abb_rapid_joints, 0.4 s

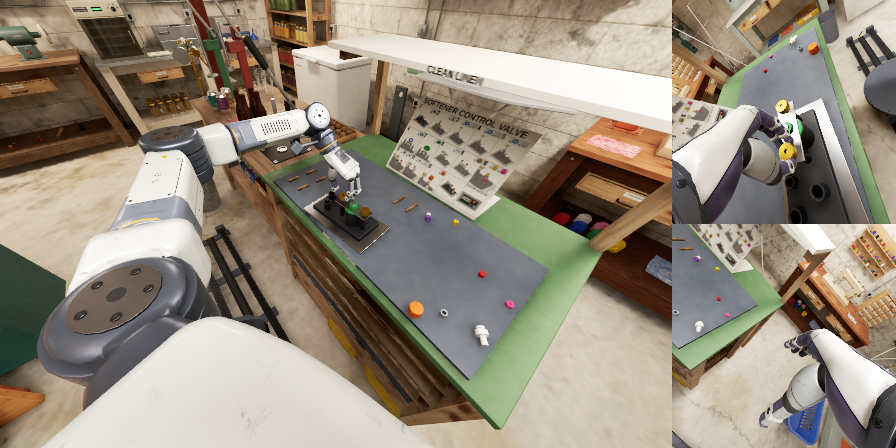R joints 72 111 -22 139 -68 87 -141, 290 -346 1195, 0 0 -100, 100 0 0, 96, tips 15 -12 123, 21 106 124, 4 106 125, -13 107 122, -28 104 102. L joints 84 63 -87 78 124 -76 -75, 549 350 962, 0 0 -100, -9 100 0, 18, tips 14 -28 124, 24 -61 125, 6 -62 124, -10 -43 56, -22 -42 51. Torso joints 690. Base. Head 37 47. Camera 114 48 1401, 54 41 -73, 60 -80 0
T_ROB_R: MoveAbsJ [72.0,110.5,-22.2,139.3,-68.2,86.6,-141.3], vmax, fine, tool0;
T_ROB_R: g_MoveTo 96.0;
T_ROB_R: Set_thumb [15.0,-12.0,123.1];
T_ROB_R: Set_index [21.1,105.6,124.2];
T_ROB_R: Set_middle [4.0,106.3,125.3];
T_ROB_R: Set_ring [-12.5,106.7,121.6];
T_ROB_R: Set_little [-28.1,104.4,102.2];
T_ROB_L: MoveAbsJ [84.3,63.0,-87.3,78.0,123.8,-76.0,-75.5], vmax, fine, tool0;
T_ROB_L: g_MoveTo 18.1;
T_ROB_L: Set_thumb [14.2,-28.3,123.9];
T_ROB_L: Set_index [23.9,-61.0,125.3];
T_ROB_L: Set_middle [5.8,-61.8,124.3];
T_ROB_L: Set_ring [-10.1,-43.2,55.8];
T_ROB_L: Set_little [-22.0,-42.3,51.2];
Set_torso [689.5];
Set_base [0.0,0.0,0.0];
Set_head [37.0,47.0];

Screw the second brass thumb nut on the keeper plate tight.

T_ROB_R: MoveAbsJ [72.1,110.6,-22.2,139.3,-68.2,86.6,-141.4], vmax, fine, tool0;
T_ROB_L: MoveAbsJ [84.9,71.4,-88.9,92.7,111.1,-56.6,-40.3], vmax, fine, tool0;
T_ROB_L: g_MoveTo 25.5;
T_ROB_L: Set_thumb [14.1,-24.9,123.9];
T_ROB_L: Set_index [23.6,-65.0,125.3];
T_ROB_L: Set_middle [5.8,-65.1,124.2];
T_ROB_L: Set_ring [-10.4,-42.7,56.0];
T_ROB_L: Set_little [-21.4,-41.4,51.8];
Set_base [0.0,0.2,0.0];
Set_head [36.9,47.0];
